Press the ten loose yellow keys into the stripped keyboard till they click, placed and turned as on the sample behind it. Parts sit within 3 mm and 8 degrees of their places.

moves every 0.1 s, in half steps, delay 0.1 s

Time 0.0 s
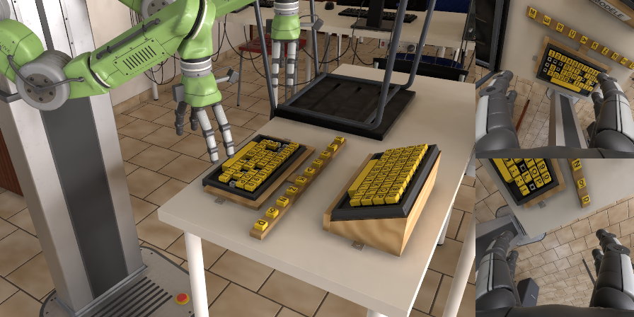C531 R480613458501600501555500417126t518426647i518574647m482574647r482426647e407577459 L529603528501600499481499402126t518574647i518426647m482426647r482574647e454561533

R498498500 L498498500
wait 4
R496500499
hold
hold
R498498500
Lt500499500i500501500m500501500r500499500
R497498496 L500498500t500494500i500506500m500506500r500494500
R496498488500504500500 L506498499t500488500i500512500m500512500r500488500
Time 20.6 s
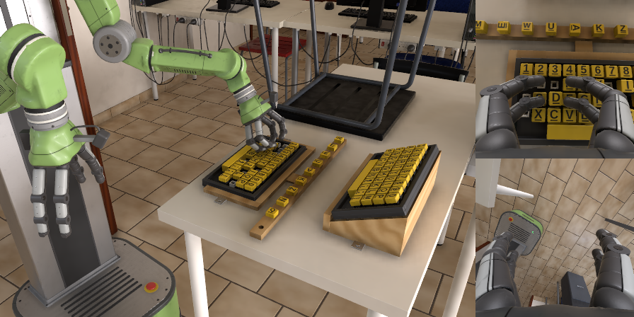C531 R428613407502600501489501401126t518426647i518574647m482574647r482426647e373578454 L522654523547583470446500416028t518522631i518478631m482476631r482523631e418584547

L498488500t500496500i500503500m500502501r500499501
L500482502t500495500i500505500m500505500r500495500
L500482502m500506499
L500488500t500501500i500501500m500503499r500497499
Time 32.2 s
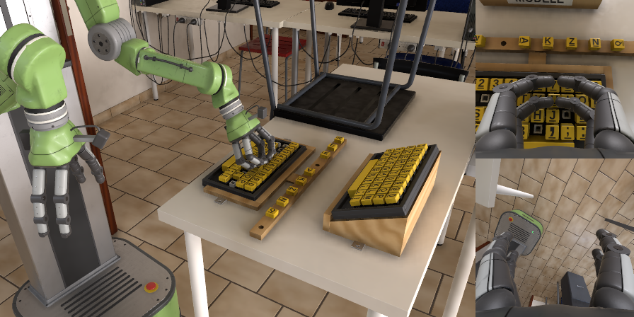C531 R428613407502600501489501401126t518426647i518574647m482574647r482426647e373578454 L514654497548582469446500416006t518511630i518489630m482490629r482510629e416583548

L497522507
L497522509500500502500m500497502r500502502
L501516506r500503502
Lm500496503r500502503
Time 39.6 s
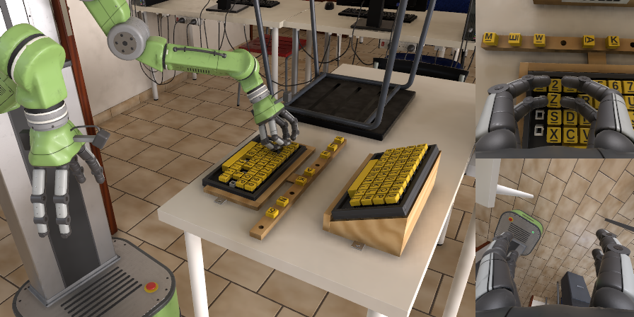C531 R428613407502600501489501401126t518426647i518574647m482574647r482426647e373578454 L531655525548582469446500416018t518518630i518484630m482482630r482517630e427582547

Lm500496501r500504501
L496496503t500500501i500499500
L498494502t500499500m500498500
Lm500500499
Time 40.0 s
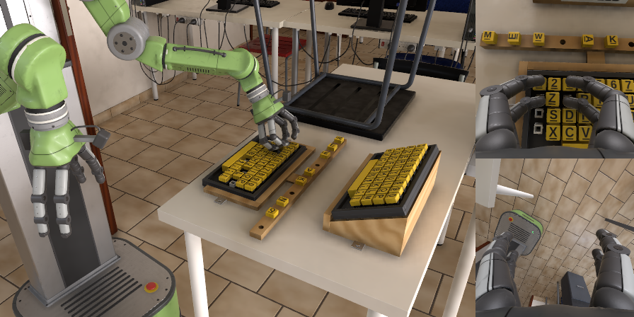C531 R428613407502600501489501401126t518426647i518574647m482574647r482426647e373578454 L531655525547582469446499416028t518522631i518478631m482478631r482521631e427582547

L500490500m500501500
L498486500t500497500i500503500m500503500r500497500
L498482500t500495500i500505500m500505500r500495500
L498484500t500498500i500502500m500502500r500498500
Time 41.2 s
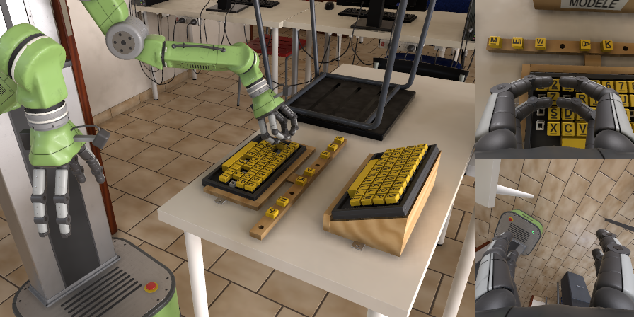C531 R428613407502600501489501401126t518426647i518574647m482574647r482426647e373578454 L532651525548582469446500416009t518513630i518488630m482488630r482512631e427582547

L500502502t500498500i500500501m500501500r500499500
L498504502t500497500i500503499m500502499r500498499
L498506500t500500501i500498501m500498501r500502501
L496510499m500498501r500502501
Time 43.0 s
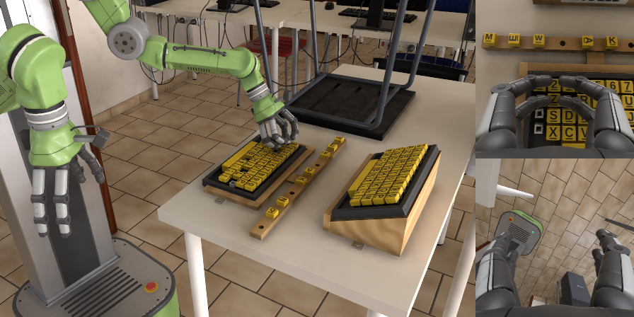C531 R428613407502600501489501401126t518426647i518574647m482574647r482426647e373578454 L533651524547583470446500416014t518515630i518486630m482484633r482518633e429582546

L568472479m500495498r500504498
L585486474
L593500473r500499499
L585510476
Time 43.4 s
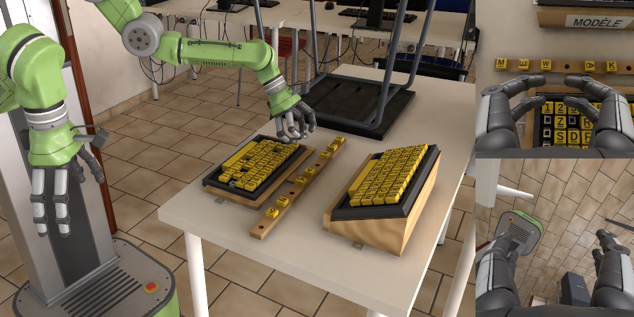C531 R428613407502600500489501401126t518426647i518574647m482574647r482426647e373578454 L547648520547583470446500416025t518521630i518479630m482479631r482522631e446578545

L564516480500500498500
L541520487
L517516495
L506506499
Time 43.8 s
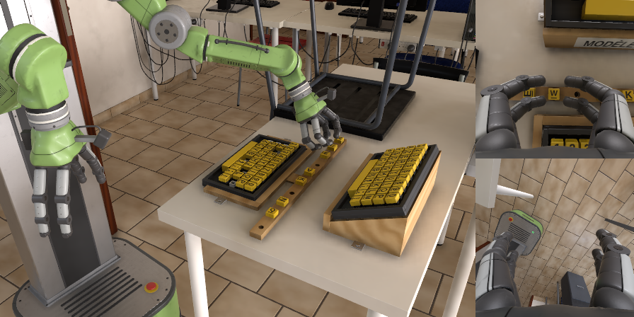C531 R428613407502600500489501401126t518426647i518574647m482574647r482426647e373578455 L560652517548582469446500416025t518521630i518479630m482479631r482521631e458574543

hold
hold
L496500501
hold
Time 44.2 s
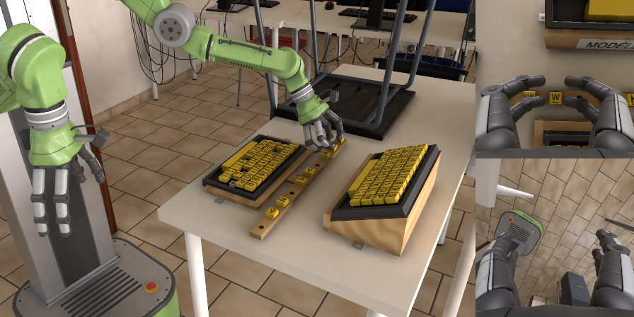C531 R428613407502600500489501401126t518426647i518574647m482574647r482426647e373578455 L561653517548582469446500416025t518521630i518479630m482479631r482521631e459574543

hold
hold
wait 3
L498506498
L497512496
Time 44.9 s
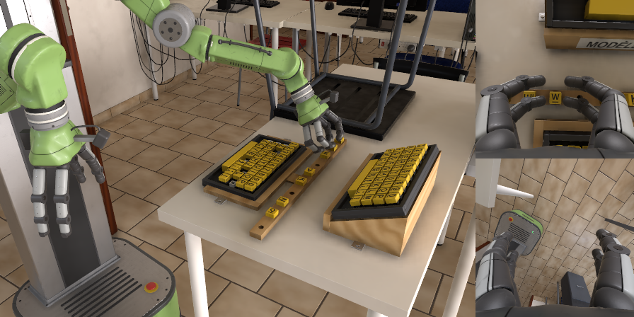C531 R428613407502600500489501401126t518426647i518574647m482574647r482426647e373578455 L561653517548582469446500416025t518521630i518479630m482479631r482521631e459574543

L498514498
L500510500498500500500t500497501i500502501m500503500r500497500
L498508500t500495501i500508501m500505500r500491500
L496504501500500500500t500496500i500505500m500505500r500495500
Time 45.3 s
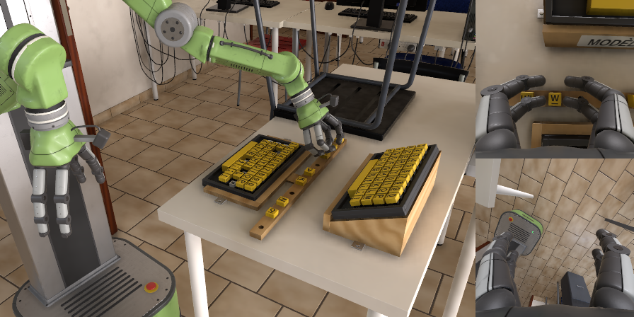C531 R428613407502600501489501401126t518426647i518574647m482574647r482426647e373578455 L561656516548582469446500416023t518519631i518480631m482480631r482520631e460573543

Lt500496500i500506500m500505500r500495500
Li500505500m500501500r500499500
L498498500t500497500i500504500
Lt500497500m500500499r500499499
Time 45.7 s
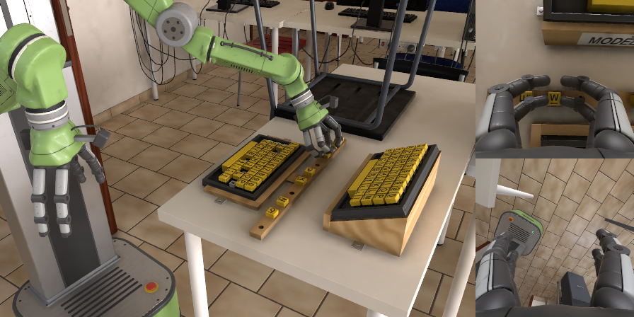C531 R428613407502600500489501401126t518426647i518574647m482574647r482426647e373578455 L561657516548582469446500416011t518514631i518488631m482483632r482516631e460573543

Lt500500499i500502498m500504498r500497498
L498496500t500499497i500506496m500508496r500493496
L498492500t500496496i500509494m500513494r500488494
L498486500t500494496i500510494m500515492r500486492
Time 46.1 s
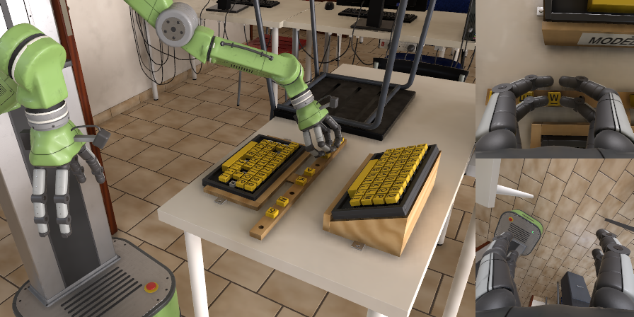C531 R428613407502600500489501401126t518426647i518574647m482574647r482426647e373578455 L561656516548582469446500416000t518510628i518495626m482483631r482516631e460574543

L498478500t500496498i500506496
L492472501i500504499
L480464511t500502502i500498502m500509496r500491496
L459460523t500504503i500495504m500505498r500495498
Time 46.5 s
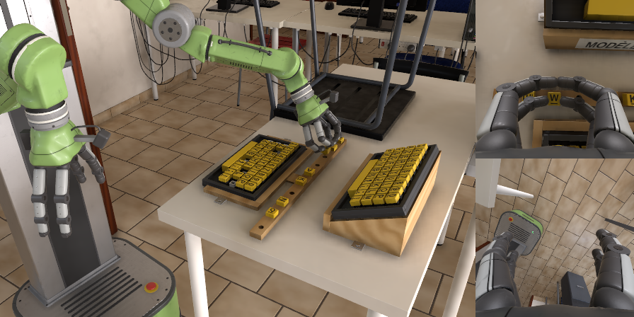C531 R428613407502600501489501401126t518426647i518574647m482574647r482426647e373578455 L558650518548582469446500416000t518510628i518496627m482483631r482516631e456575543

L435464539t500504502i500495503e422528517
L415474548t500500499i500500499m500509495r500491495e408532519
L404484556t500495497i500507496m500514493r500487493
L404492556t500494497i500508495m500515492r500486492
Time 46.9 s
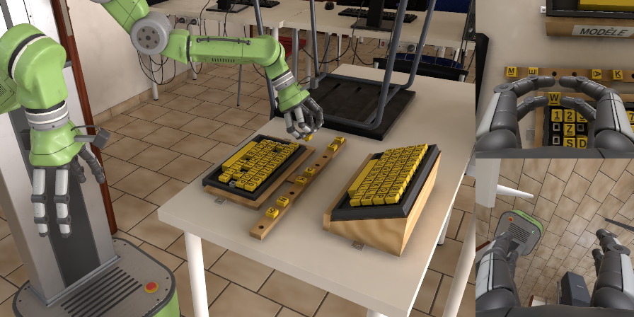C531 R428613407502600501489501401126t518426647i518574647m482574647r482426647e373578455 L543645526548582469446500416000t518511628i518495627m482483631r482516631e437580547

L409502553t500496498i500505497
L416512548t500499500i500501500m500512494r500488494
L433520539t500504502i500495503m500506498r500495498
L454526528i500494503m500505498
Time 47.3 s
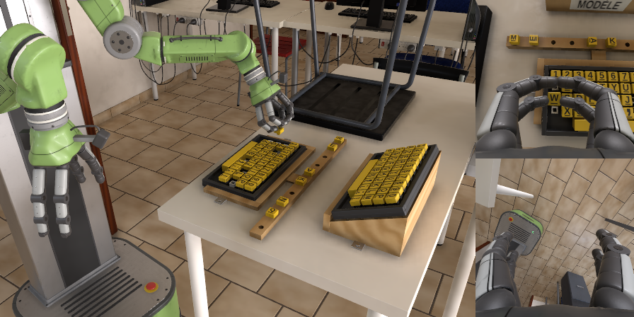C531 R428613407502600501489501401126t518426647i518574647m482574647r482426647e373578454 L526647537548582469446500416001t518511629i518495628m482484632r482516631e421582547

L476520514
L489512506t500499499i500502498m500509495r500491495
L498504500t500495497i500508495m500514492r500487492
Lt500495497m500515492r500486492
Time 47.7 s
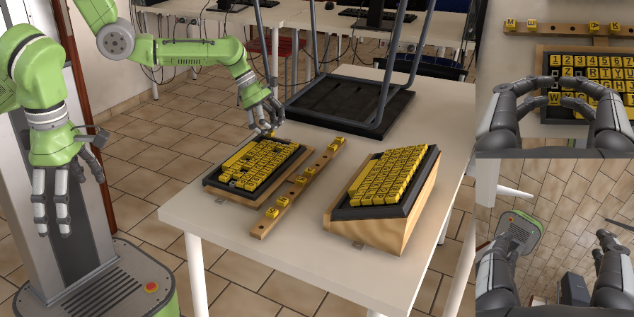C531 R428613407502600501489501401126t518426647i518574647m482574647r482426647e373578454 L524650538548582469446500416000t518510627i518496626m482484631r482516631e419582547

hold
Lt500499500i500501500m500512493r500488494
Lt500504502i500495503m500506497r500495497
L496504501i500494503m500505497r500495498
L496510501
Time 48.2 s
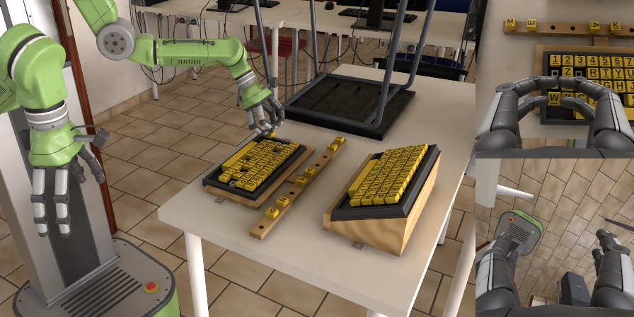C531 R428613407502600501489501401126t518426647i518574647m482574647r482426647e373578454 L523651538548582469446500416004t518513629i518492628m482484631r482516631e419582547

L496512501500498500500t500495498i500507496m500515492r500485492
L498510500t500487492i500518487m500525483r500475483
L498508500t500484489i500522482m500530477r500470477
L498508502t500489493i500516488m500528480r500472480
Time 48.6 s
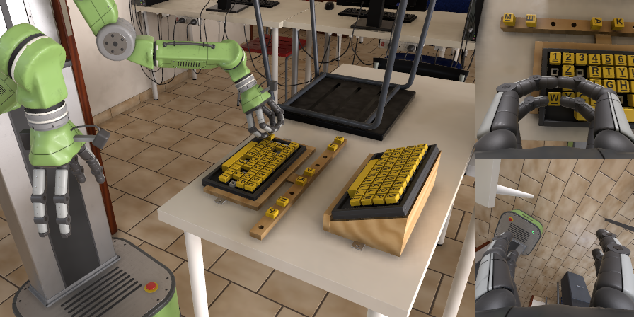C531 R428613407502600501489501401126t518426647i518574647m482574647r482426647e373578454 L523653538548582469447500415000t518508626i518497626m482484631r482516631e419583547

L498512500t500494497i500511493m500523485r500477485
L498516498t500499499i500506496m500518490r500482490
L498518498t500503501i500500499m500512494r500488494
L498520498t500505502i500496501m500509496r500491496
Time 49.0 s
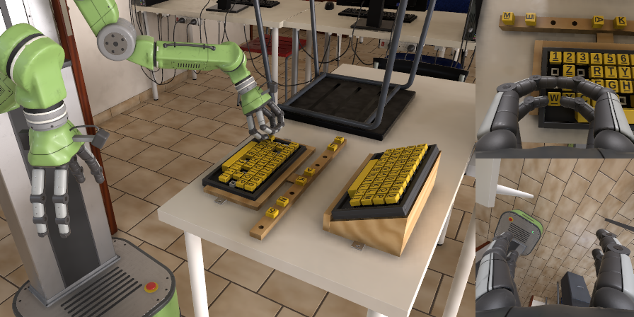C531 R427613407502600501489501401126t518426647i518574647m482574647r482426647e373578454 L524654538548582470447500415000t518509627i518497626m482484631r482516631e420583547

L498514498t500506502i500492502m500505497r500494497
L496508501t500509503i500487504m500500499r500501500
L496502503t500509502i500485504m500496500r500505501
L496498503m500495500r500506501
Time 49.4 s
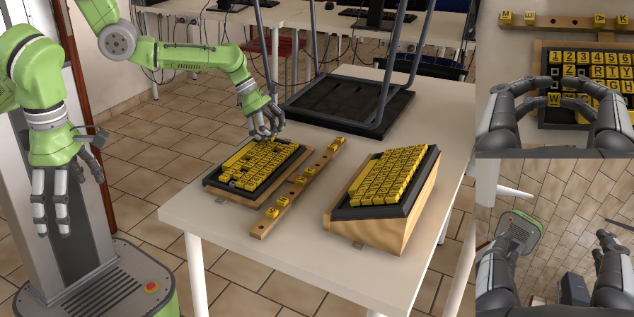C531 R428613407502600501489501401126t518426647i518574647m482574647r482426647e373578454 L524655538548582470447500415018t518519630i518485630m482482630r482516629e420583547

Li500493501m500495501r500507502
L496496501r500506501
Li500499500m500499501r500505502
L498496500
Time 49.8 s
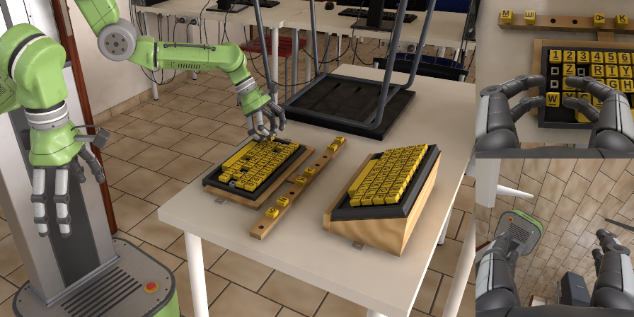C531 R428613407502600500489501401126t518426647i518574647m482574647r482426647e373578454 L523654538548582470447500416028t518522630i518478631m482478631r482523630e419583547

L500492500m500501500
L498486500t500496500i500503500m500503499r500498500
L498482500t500495500i500505500m500506499r500494499
L498484500m500505500
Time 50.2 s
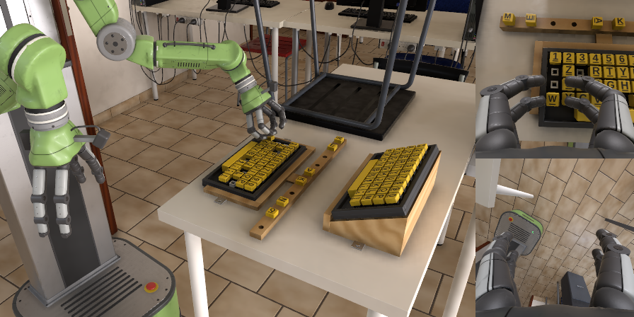C531 R428613407502600501489501401126t518426647i518574647m482574647r482426647e373578454 L523652538548582470447500415022t518519630i518480631m482480630r482522631e419582547

L500488502t500501500i500501500m500501500r500497499
Lt500498498i500506497m500506497r500494497
L498498500t500501500i500501500m500501500r500498500
Lt500499500i500504499m500504499r500496499
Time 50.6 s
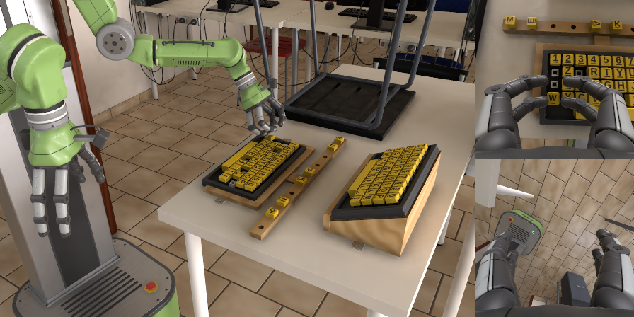C531 R428613407502600501489501401126t518426647i518574647m482574647r482426647e373578454 L523651538548582470447500415016t518517629i518485629m482485629r482516629e419582547

Lt500494498i500510496m500509496r500490496
Lt500499500i500501500m500501500r500499500
L500500502t500497501i500501502m500501502r500498502
L503502506500502500500t500501502i500498503m500498503r500502503
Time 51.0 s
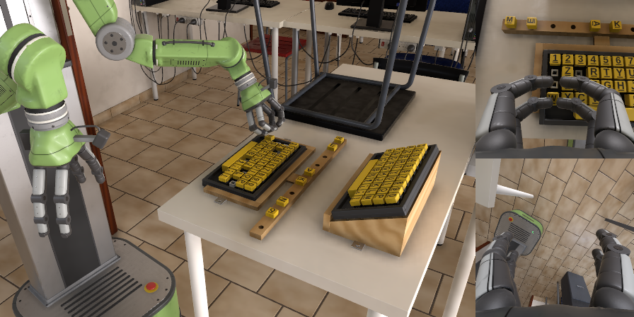C531 R428613407502600501489501401126t518426647i518574647m482574647r482426647e373578454 L524651538548582469446500416010t518514630i518488630m482488630r482512630e419582547

L505504505t500498499i500504499m500504499r500496499
Lt500500501i500500501m500500501r500500501
L500504500t500497499i500504498m500504498r500496498
L498506500t500498501i500498501m500498501r500501501
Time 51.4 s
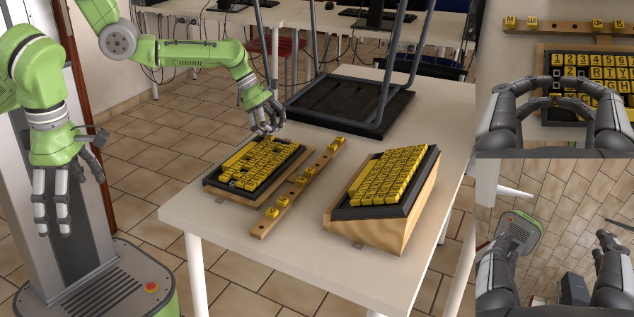C531 R428613407502600501489501401126t518426647i518574647m482574647r482426647e373578454 L524652538548582469446500416006t518512630i518491629m482491629r482510629e420582547

L496508501
L496512499
L497514496m500499501
L495520495
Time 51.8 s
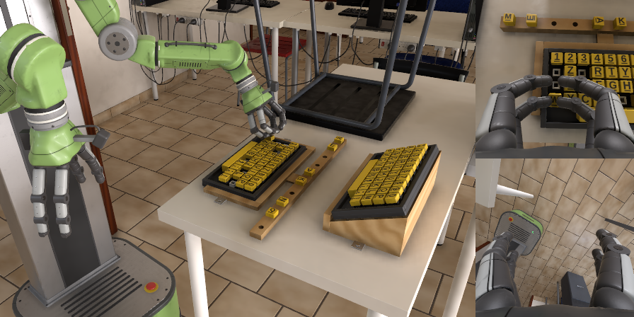C531 R427613407502600501489501401126t518426647i518574647m482574647r482426647e373578454 L524654538548582469446500416007t518512630i518489630m482489629r482511629e420583547

L497522494r500501502
L497522494
L497522494r500501503
Lm500499503
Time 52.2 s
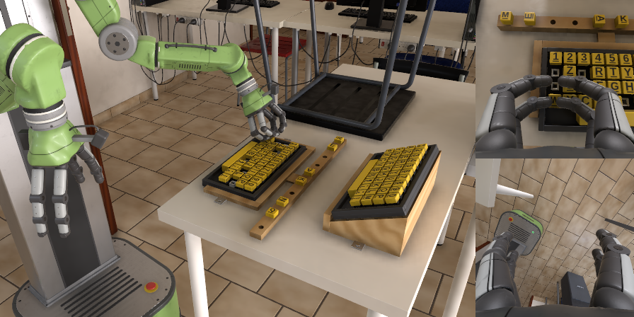C531 R428613407502600501489501401126t518426647i518574647m482574647r482426647e373578454 L524655537548582470446500416007t518512631i518488630m482489629r482510629e421583547

hold
Lr500502504
Lm500499504
L496506499r500503504
L496488503
L498468502t500506500i500494500m500492503r500511503
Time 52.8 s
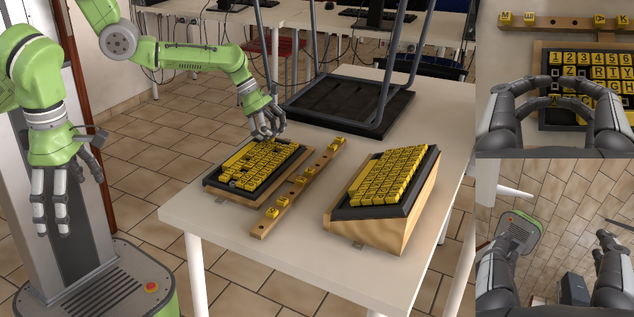C531 R428613407502600501489501401126t518426647i518574647m482574647r482426647e373578454 L524654537547583470446500416007t518512631i518488630m482488632r482511632e420583547

L500448502t500510500i500491500m500488500r500513500
L498432500t500508500m500492498r500508498
L496420501i500495500r500503498
L498412500
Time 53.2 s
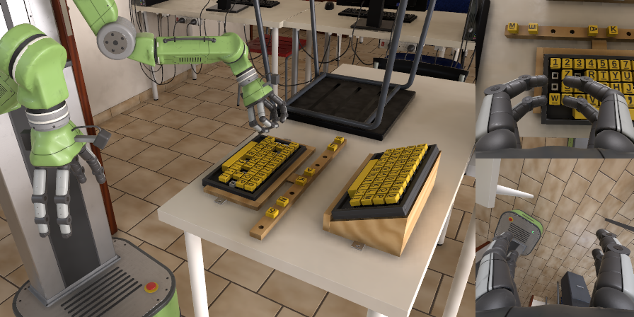C531 R428613407502600501489501401126t518426647i518574647m482574647r482426647e373578454 L524644537548582469446500416024t518520631i518481630m482479631r482522631e418581547

L500410500
L500418500r500499500
L500430500
L498446500
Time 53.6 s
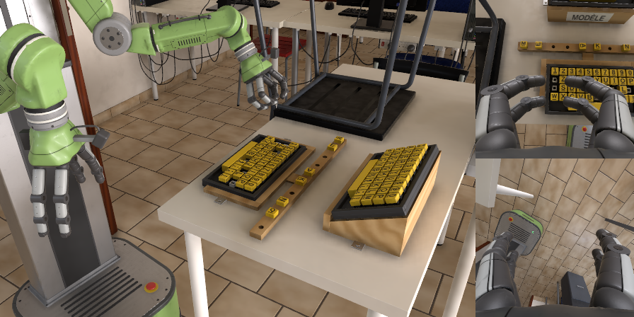C531 R428613407502600501489501401126t518426647i518574647m482574647r482426647e373578454 L524625537548582469446500416026t518521631i518479630m482479631r482521631e418578547

L500460502e508498501
L498478500e506502501
Le504502501
hold
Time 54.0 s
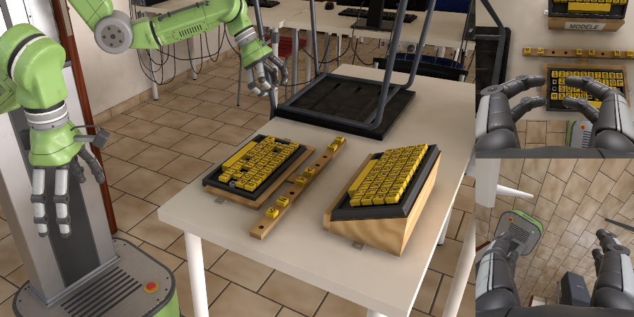C531 R428613407502600500489501401126t518426647i518574647m482574647r482426647e373578454 L524619537548582469446500416026t518521631i518479630m482479631r482521631e418578547

hold
hold
hold
L498500502
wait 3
B500503500
B501512500
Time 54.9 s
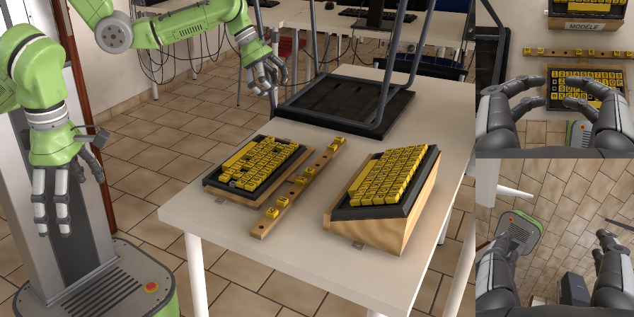C531 R428613407502600501489501401126t518426647i518574647m482574647r482426647e373578455 L524619538548582469446500416026t518521631i518479630m482479631r482521631e419578547

B503525500
B505539499
B506548499
L509506509 B507554499
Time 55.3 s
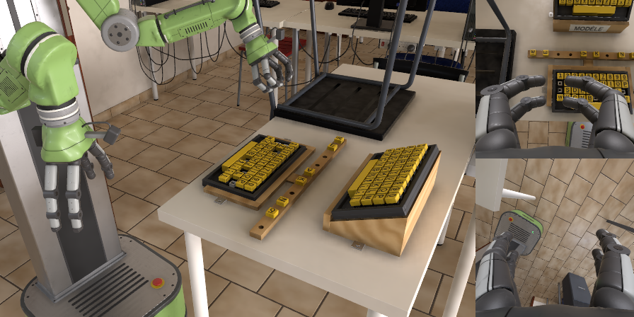C531 R438613416502600501489501401126t518426647i518574647m482574647r482426647e384578464 L534619546548582469446500416026t518521631i518479630m482479631r482521631e430578557

B507556500
B507553500
B506546500
B505536499
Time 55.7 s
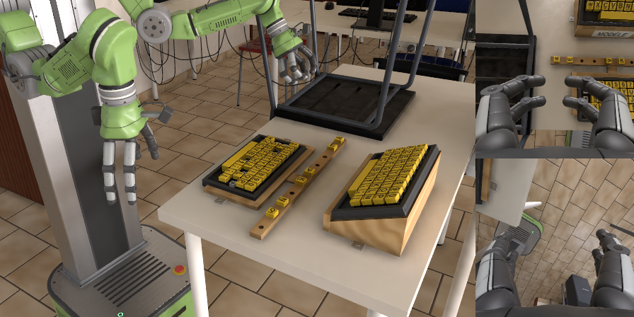C531 R456613432501600500489500401126t518426647i518574647m482574647r482426647e400578479 L553620562547582469446499416026t518521631i518479630m482479631r482521631e446578571

B503524499
hold
hold
hold
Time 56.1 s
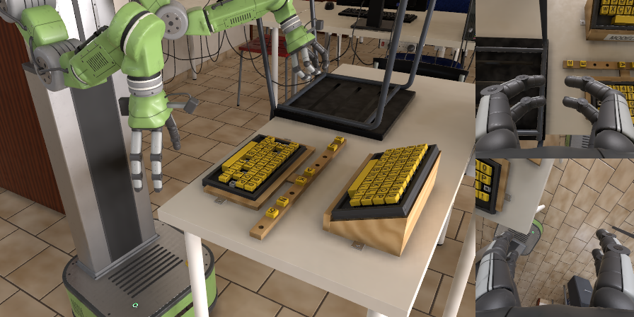C531 R460613435502600500489500401126t518426647i518574647m482574647r482426647e404578483 L557620566547582469445500416026t518521631i518479630m482479631r482521631e450578575

hold
hold
hold
hold
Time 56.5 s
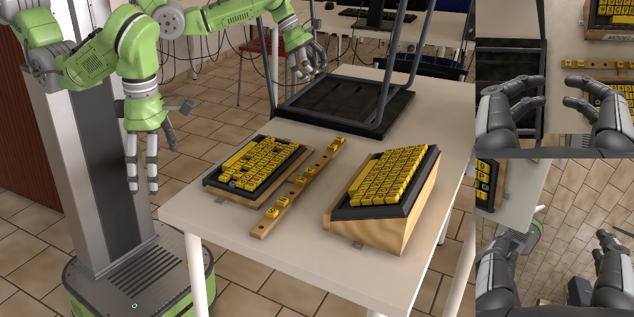C531 R459613435502600501489501401126t518426647i518574647m482574647r482426647e404578483 L556619565548582469445500416026t518521631i518479630m482479631r482521631e451578575

hold
hold
hold
hold
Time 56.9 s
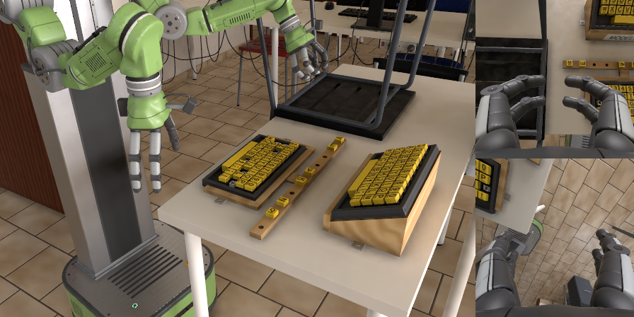C531 R459613435502600500489501401126t518426647i518574647m482574647r482426647e405578483 L556619565547582469445500416026t518521631i518479630m482479631r482521631e451578575

L502508488
L506520475
L513534453
L516544437
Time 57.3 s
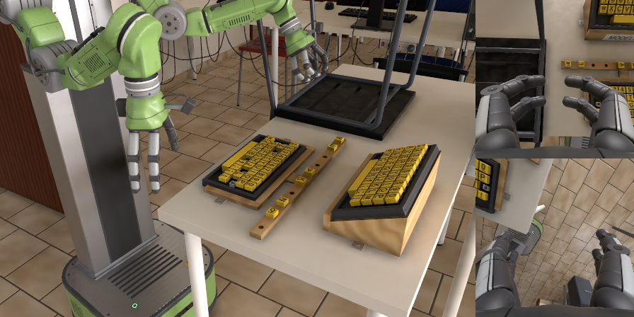C531 R459613435502600500489501401126t518426647i518574647m482574647r482426647e405578483 L558623560547582469445500416026t518521631i518479630m482479631r482521631e452579575

L518554424500502498500
L519560418
L519564416
L519564418498500498500
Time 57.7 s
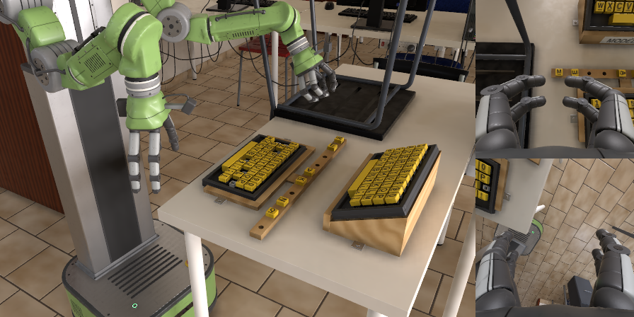C531 R459613435502600500489501401126t518426647i518574647m482574647r482426647e405578483 L562636543547582469445500417026t518521631i518479630m482479631r482521631e457580574

L518564424
L515562431
L512554447
L508540464
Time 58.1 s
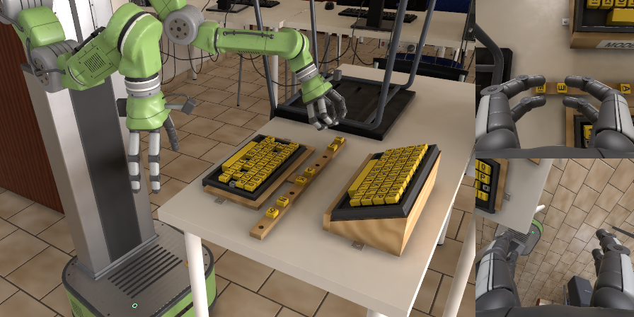C531 R459613435502600500489501401126t518426647i518574647m482574647r482426647e404578483 L566648530548582468445500417026t518521631i518479630m482479631r482521631e464581571

L503526481
L499512494500502498500
L498502500
hold
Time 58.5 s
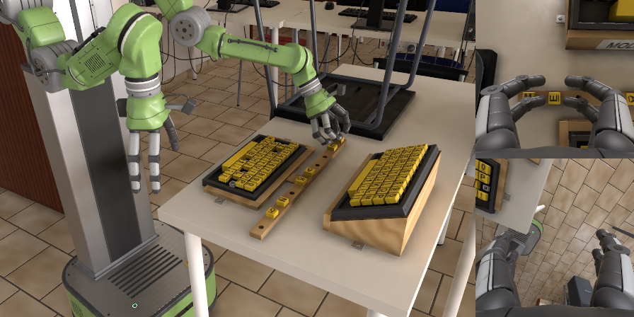C531 R459613435502600500489501401126t518426647i518574647m482574647r482426647e404578483 L567653527548582468444500417026t518521631i518479630m482479631r482521631e466582570

hold
hold
L500508498498498500500
L500516498498496500500
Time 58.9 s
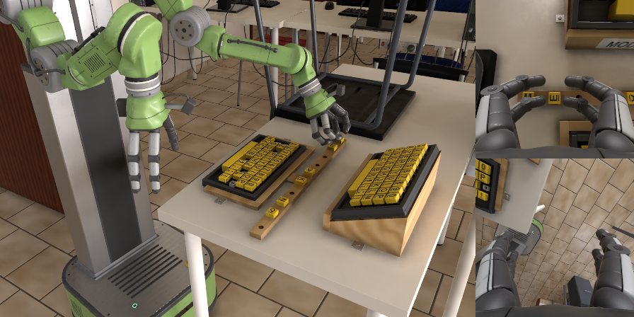C531 R459613435502600501489501401126t518426647i518574647m482574647r482426647e404578483 L567653527548582468444500417026t518521631i518479630m482479631r482521631e466582570

L500516500
L500510500500498498500t500497500i500503500m500503500r500497500
L498508500t500495500i500508500m500505500r500495500
Li500505500m500505500r500495500
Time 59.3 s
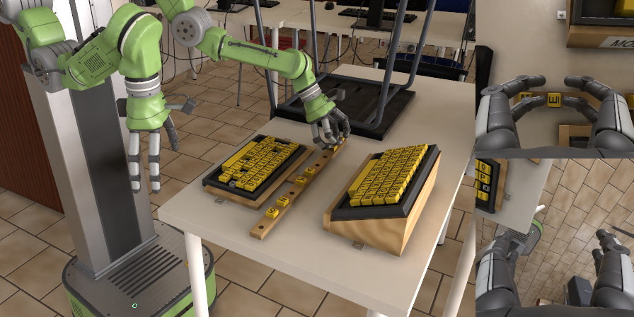C531 R459613435502600501489501401126t518426647i518574647m482574647r482426647e404578483 L567657526549581468446500416020t518518631i518482631m482481631r482518631e467582569

L498500502500500500500t500497500i500505500m500505500r500495500
Lt500497500i500505500m500505500r500495500
Li500504500m500501500r500499500
Lt500497500m500500499
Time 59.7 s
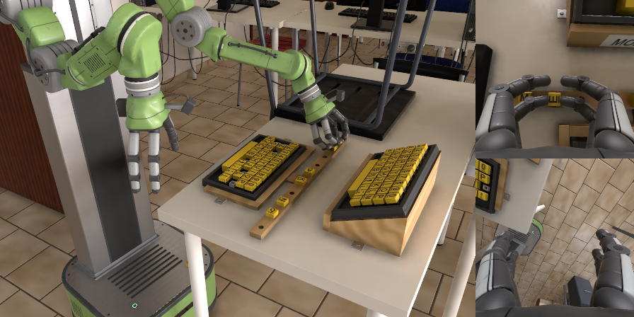C531 R459613435502600501489501401126t518426647i518574647m482574647r482426647e404578483 L567657526549581468446500416010t518514631i518488631m482484632r482516632e467582569

Lt500501500m500503499r500497499
L498498500t500499499i500504498m500506497r500494497
L498492500t500497497i500508496m500511495r500489495
L500486500t500493496i500511493m500515492r500485492
L500478500i500508495
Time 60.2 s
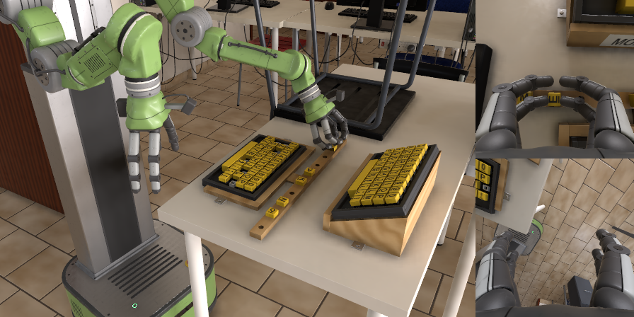C531 R459613435502600501489501401126t518426647i518574647m482574647r482426647e404578483 L567656526549581468446500416000t518510628i518496627m482484631r482516632e466582569

L496474501500502500500t500497498
L488470498500512500500t500502501i500498502m500509496r500491496
L477470496500526500500t500504502i500494503m500505498r500495497
L462472492500542500500t500504502
